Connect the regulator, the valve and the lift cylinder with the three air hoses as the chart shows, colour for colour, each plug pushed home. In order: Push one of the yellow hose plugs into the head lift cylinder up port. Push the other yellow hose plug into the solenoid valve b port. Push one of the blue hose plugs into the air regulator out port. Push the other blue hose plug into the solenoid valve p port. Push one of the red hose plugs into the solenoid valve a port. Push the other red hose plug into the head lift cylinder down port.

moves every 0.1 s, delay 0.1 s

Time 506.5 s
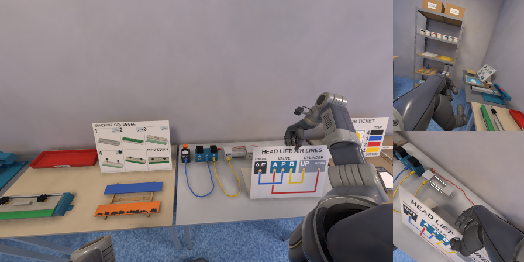C542 R616630365495586449485550585029t515525624i520568625m504569625r488569622l472571609e605591298 L342605242451556566587525543015t517474606i517432607m506456574r490460566l479461559e432631263

R499504497t499498500i501502500m500501500
Rt499494502
hold
hold
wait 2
R498499498
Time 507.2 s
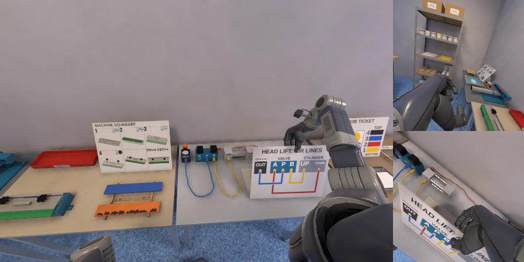C542 R616631364495586449485550585028t515525625i521568625m504569625r488569622l472571609e605592296 L342605242451556566587525543015t517474606i517432607m506456574r490460566l479461559e432631263

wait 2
R500500499
hold
Rt500506499i500497500m500496500r500496500l500496500
Rt500507499i500496500m500495500r500495500l500495500
Rm500495500r500495500l500495500
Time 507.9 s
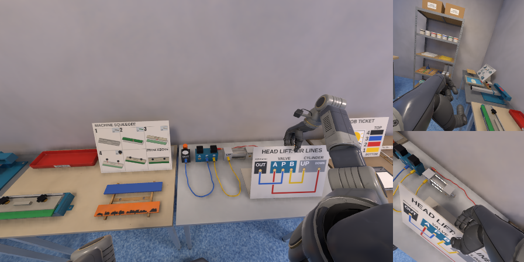C542 R616631364495586449485550585024t515528624i521567625m504567625r488567622l472569609e605592296 L342605242451556566587525543015t517474606i517432607m506456574r490460566l479461559e432631263

Rt500504500i500496500m500495500r500495500l500495500
Ri500496500m500495500r500495500l500495500
Rt500503500i500496500m500495500r500495500l500495500
Rt500503500i500496500m500495500r500495500l500495500
Rt500504500i500496500m500495500r500495500l501495500
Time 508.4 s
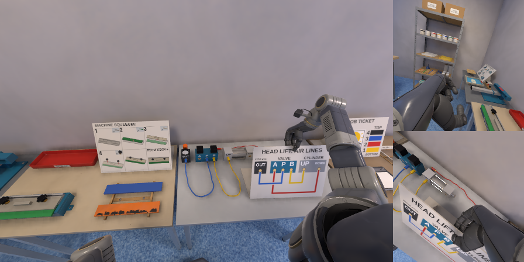C542 R616631364495586449485550585011t515534624i521561625m504559625r488559622l472561609e605592296 L342605242451556566587525543015t517474606i517432607m506456574r490460566l479461559e432631263

Ri500496500m500495500r500495500l501495500
Rt500504500i500496500m500495500r500495500l500495500
Rt500504500i500496500m500495500r500496500l500496500
Rt500501500i500496500
Rt500499500i500495500m500500499
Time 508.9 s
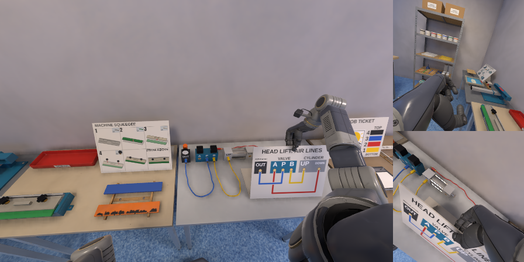C542 R616631364495586449485550585001t515538625i522555625m504552626r488552622l472554609e605592296 L342605242451556566587525543015t517474606i517432607m506456574r490460566l479461559e432631263

Rt500505498i499498499m500498498r500496500l500497500
Rt501513496i499497498m500497498l500497500
Rt502519493i499494497m500495498
Rr501497498
Ri499493497r501496498
hold
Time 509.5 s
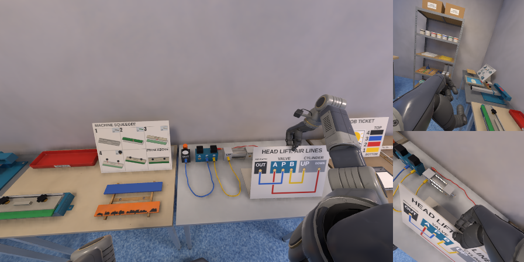C542 R616631364495586449485550585000t515539624i520553625m504552625r488549622l472550609e605592296 L342605242451556566587525543015t517474606i517432607m506456574r490460566l479461559e432631263

Rt501517494
hold
R499500498
R499499496500499500500
R498499493500496500500
R497498488500492500500
R496499483500489500500
R495500481500488500500
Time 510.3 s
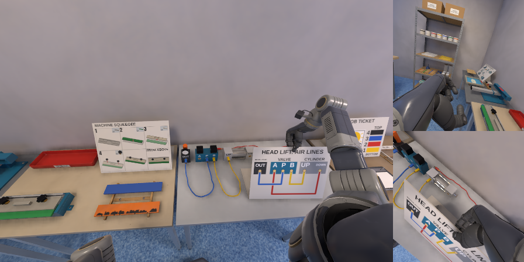C542 R615631361498586449479550584000t515540624i520555625m504552625r488549622l472550609e606593294 L342605242451556566587525543015t517474606i517432607m506456574r490460566l479461559e432631262

R495501482499488500500
R496501488499491500500
R498502494500496500500t500515494i500490496m500494497
R499502497
hold
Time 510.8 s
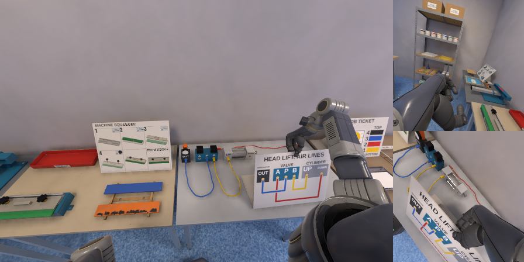C542 R614631355507586449465550579000t516541624i520555625m504551625r488547622l472550609e607597290 L342605242451556566587525543015t517474606i517432607m506456574r490460566l479461559e432631263

hold
Rt500508497i500495498m501498499r500499500
R500501498500499500500t500501500i500501500m500501500r500501500
Rt500499500i500502500m500502500r500502500l500502500
Rt500498500i500503500m500503500r500503500l500503500
R499501498t500496500i500503500m500504500r500504500l500505500
Rt500492500i500507500m500510500r500508500l499510500
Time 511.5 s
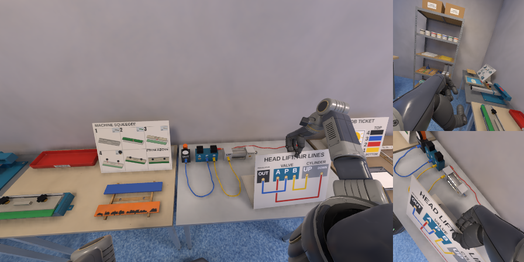C542 R614631355507586449464550579002t516538624i521557625m503553625r488549621l472552609e607597290 L342605242451556566587525543015t517474606i517432607m506456574r490460566l479461559e432631263

Rt499484500i500515500m500514500r500518500l500518500
R500500499t499485500i500514500m500515500r500522501l500517500
Rm500511500r500515500l500511500
Rr500508500l501507500
hold
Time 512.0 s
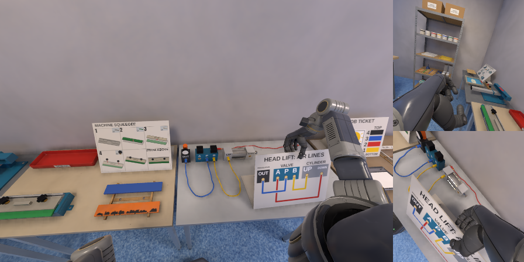C542 R614631355507586449464550579036t515521624i521573625m503571625r488572622l472572609e607597290 L342605242451556566587525543015t517474606i517432607m506456574r490460566l479461559e432631263

hold
Rl500501500
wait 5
R499497500
R499491504
R498483509
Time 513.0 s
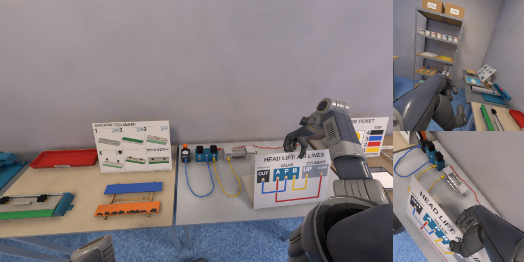C542 R614630355507586449465550579039t515520624i521574625m503573625r488574622l473576609e607597290 L342605242451556566587525543015t517474606i517432607m506456574r490460566l479461559e432631263

R498476513
R498475513
R498480510e499480513
R498488506e500485508
R500495502
